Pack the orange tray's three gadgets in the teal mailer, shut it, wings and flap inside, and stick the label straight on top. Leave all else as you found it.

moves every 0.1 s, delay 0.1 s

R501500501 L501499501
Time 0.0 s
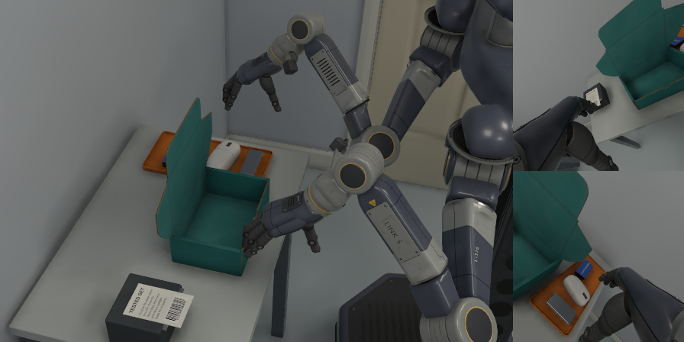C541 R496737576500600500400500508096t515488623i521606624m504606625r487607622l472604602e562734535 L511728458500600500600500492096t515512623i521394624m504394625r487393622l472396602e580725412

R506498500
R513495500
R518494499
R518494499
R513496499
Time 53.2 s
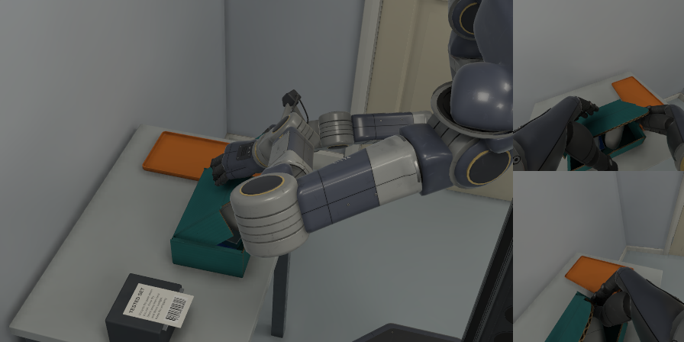C541 R494745539422560482495522597000t515535625i521549625m504551625r487549622l473549609e611724537 L495732511513591539597496476096t515509624i521398625m504398625r487397622l473400605e503662411

hold
hold
Rt501507498i500499500
Rt500502499
Rt500499500i500501500m500501500r500501500l500501500
Rt500498500i500502501m500503500r500503500l500503500
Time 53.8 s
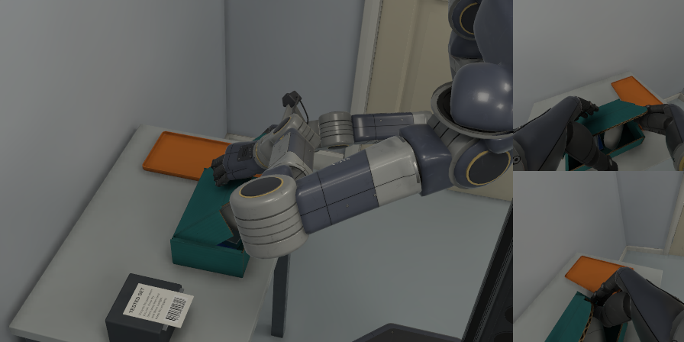C541 R494746539422560482495522597002t515533625i521550625m504551625r487549622l473549609e611724537 L495732511513591539597497476096t515509624i521398625m504398625r487397622l473400605e504662411

Rt500497500i500503501m500504500r500504500l500504500
Rt500496500i500507502m500505500r500505500l500505500
Rt500494500i500515500m500509501r500509500l500514500
Rt500499499i500513500l500512500
Rt500502499i500507498r500508500 Lr500500499
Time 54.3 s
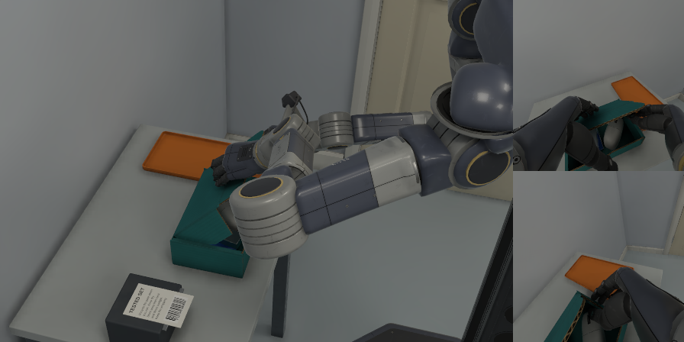C541 R494746539422560482494523597019t515528625i521562626m504561625r487559621l472563609e611724537 L495732511513591539597497476096t515509624i521398625m504398625r487397622l473400605e504662411

Rm500502500
R502498500l500501500 Lr500501500
R507492499i500499500 Lr500501500
R514486498
R518483502
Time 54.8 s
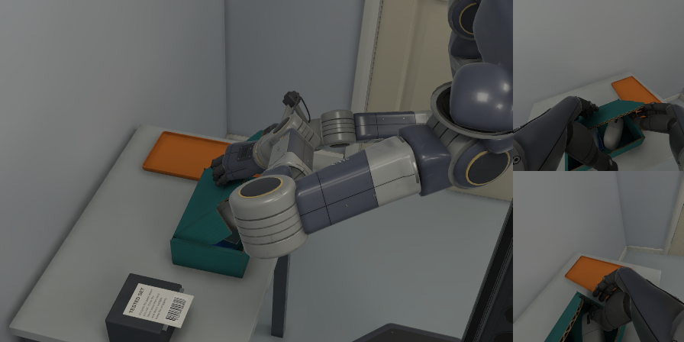C541 R497743539422560482495523597017t515531624i521563625m504563625r487564621l472565609e613724537 L495732511513591539597497476096t515509624i521398625m504398625r488397621l473400605e504662411

R518484510
R512487523498499499500 Lr500501501
R501490533496498498500 L501500500r500502501
R482494530492496495500 L502502499
R465496521488493493500 L504504498
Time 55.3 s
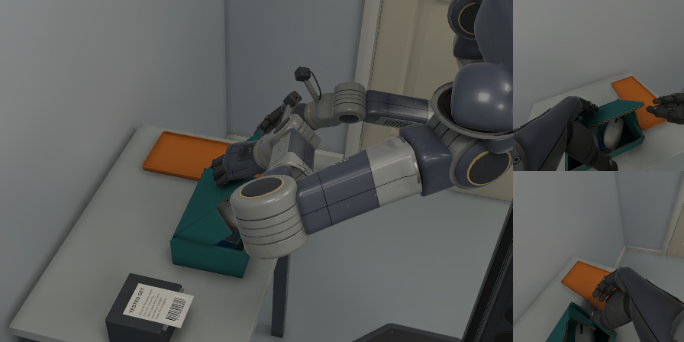C541 R500737549424561477493527596017t515531624i521562625m504563625r487564621l472565609e617723535 L495732511513591539597497476096t515509624i521398625m504398625r488396621l473400605e504662411

R457497516487492492500 L506505497500500499500
R457498514487492491500 L507506496
R457498509486492491500 L508507496500499499500r499503501
R457500501487493492500 L508507496
R459503488489494493500 L507507497499499498500
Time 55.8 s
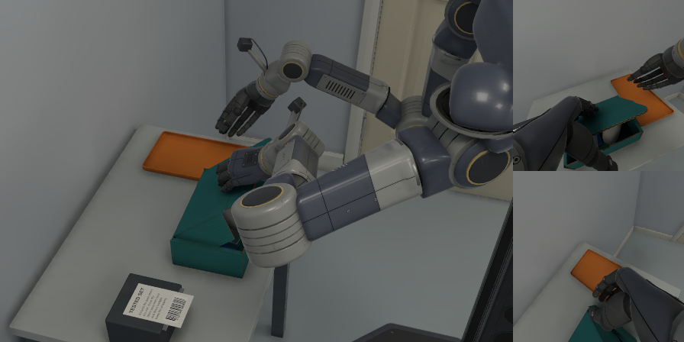C541 R474737554442563449486554583017t515531624i521562625m504563625r487564621l472565609e580722546 L498736510513591539597496477096t515509624i521398625m504397625r488397622l473400605e505666409

R461507474490495494500 L506507498
R466509465492496495500 L506508498r498503501
R470510461493496496500 L505508498500500499500e500503501
R472511459494496496500 L505508498500500498500r498502500
R472511460494497496500e471482496 L504509499
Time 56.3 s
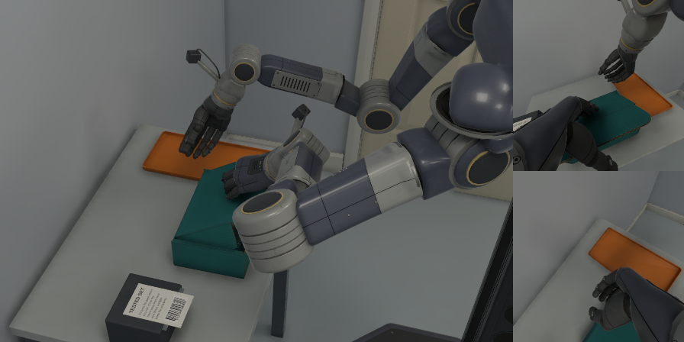C541 R458741538452560436485566573017t515531624i521562625m504563625r487564621l472565609e564715547 L501739509515591538597494477096t515509624i521398625m504397625r488398622l473400605e505668410

R472511460494497497500 L503509500500500498500r498501500
R472512461494497497500 L503509500
R475515462495497497500 L502508501499500499500
R480519467496498497500 L502506501r499500500
R492525479497499498500 L502504501500499499500
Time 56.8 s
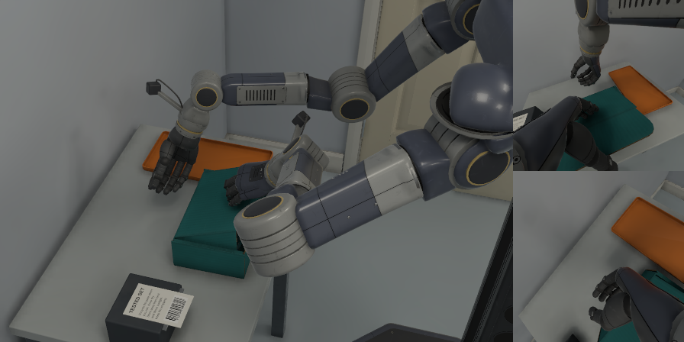C541 R442749514461556426486575564017t515531624i521562625m504563625r487564621l472565609e545701540 L502744509517591538597492477096t515509624i521398625m504397625r487398622l473400605e506671410

R503527491 L501503500r499499500
R510521497 L500505500502500506500
R512511498 L500509500503500513500e509522497
R508504499 L501510501505500517500e513529497
L499511501506500520500t500498501r501500500e517533497
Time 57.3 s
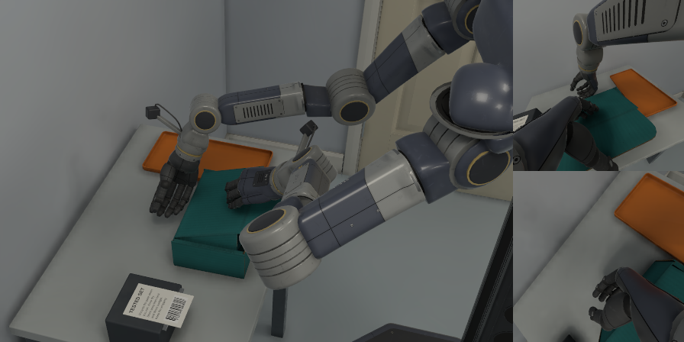C541 R445758511462555426487576563017t515531624i521562625m504563625r487564621l473565609e547704539 L501747509502591541597508477096t515511623i521398625m504397625r486397622l473400604e509679409

L498511501506500521500t500497501e519533497
R502500500 L497511501505500522500e518529500
L494510502505499521500t499492503e515525503
L489509503506499519500t498489503e512519506
Rl496499500 L483506504504500514500t498485505
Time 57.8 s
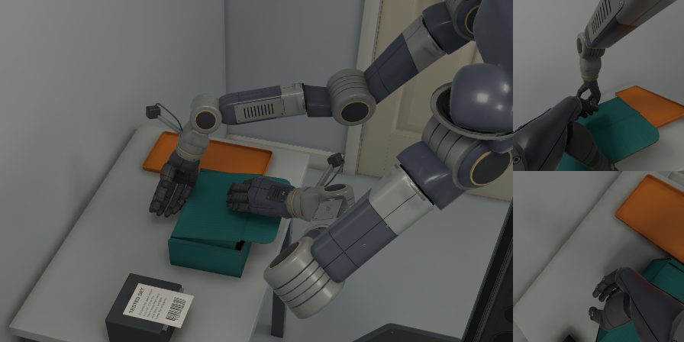C541 R444758511462555426485576564017t515531624i521562625m504563625r487564622l476566609e547703539 L499753510471582549588543479096t517522619i521398625m504397625r487397622l473400604e518694410

R505502499 L477501504t497479507
L472496504499498499500t496473509
Rl493499501 L469493504498498493500t495468510
Rr500499500 L468492505497498491500t495462512
Rl492499501 L479494505497500491500t498481505m500502501r500502501l500501500
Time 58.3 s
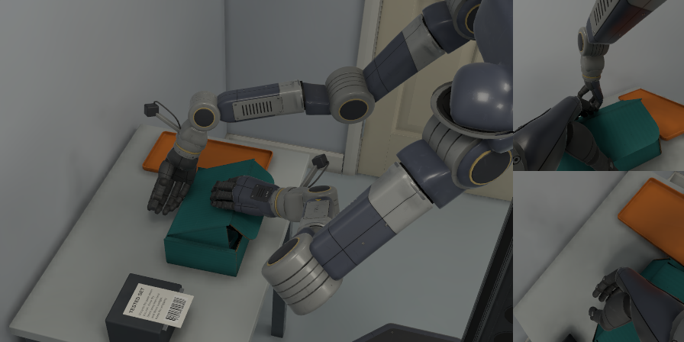C541 R444757512463555425484575564017t515531624i521562625m504563625r487564622l477566609e546703539 L489752512476585547590538478096t513508624i521398625m504395624r488393620l473399604e515689411

L495494501500500500500t504494502m500508502r499506502l499501501e496495500
Rl492499500 L508492497504500511500t505500501i500503501e507509496
Rl492499500 L517489494506500519500t505501501m500504501l498501501e514518495
Rl494500500 L520486493507500524500t500495501i500505501m500503499r500499500l500501501e516520497
L521485495508500526500t498496501i500503500m500501499r500499500e514519503
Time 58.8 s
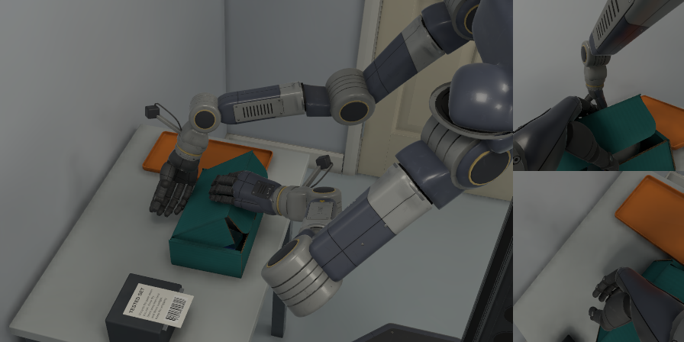C541 R445758511462556426486576564017t515531624i521562625m504563625r487563622l469564610e547703539 L492747511458575551579558480090t517507625i521401626m504403626r487399622l472402606e518694409

Rl498501500 L520486496508500526500t497502499i500496499m500495499r500498499l500496498e511517508
L518488496507500526500t498505499e509516511
Rl499500499 L519488496507500525500t498506498e508514512
Rl501500499 L521483496506500519500t500502499
L520480496503500509500
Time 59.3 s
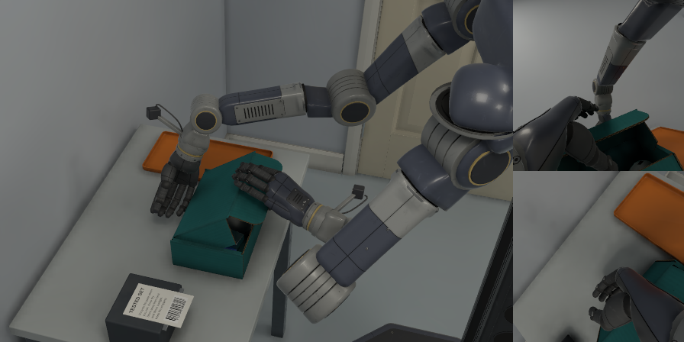C541 R445758511462555426487576564017t515531624i521562625m504563625r487563622l468564609e547704539 L502738509431544558547588489096t514510624i521397625m504398625r487397621l472398604e523701414

Rl501500500 L510485498498500494500
Rl501499500 L499492500495500481500
L494496502494500476500
Rl501500501 L494497502493500475500
Rl502501501 L494496502493500474500
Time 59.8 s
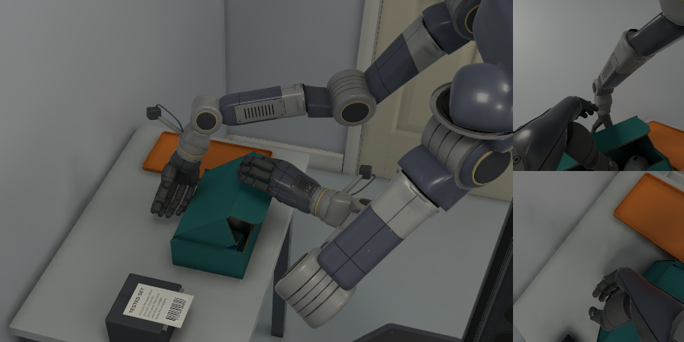C541 R445759511462555426487576564017t515531624i521562625m504563625r487563622l470564609e547704539 L502735508448567554571568483096t515509623i521397625m504398625r487397621l472398604e521696407

L493495502493500474500t500500501e491482490
Rl502501500 L492492502493500475500e486478494
L492489503494500476500e483474497
L489488504495500479500
L488488504496500483500
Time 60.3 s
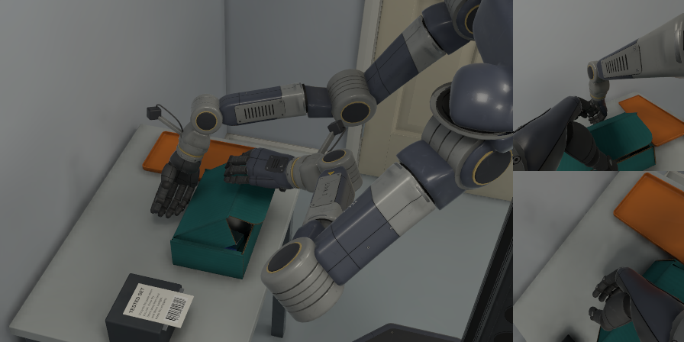C541 R445758511462555426487576564017t515531624i521562625m504563625r487563622l473565610e548704539 L498731509485588546593528478096t515509624i521397625m504398625r487397621l472398604e514684404

L492492502497500490500
hold
hold
L502500500
Lt500494500i500502500m500505500r500505500l500503502
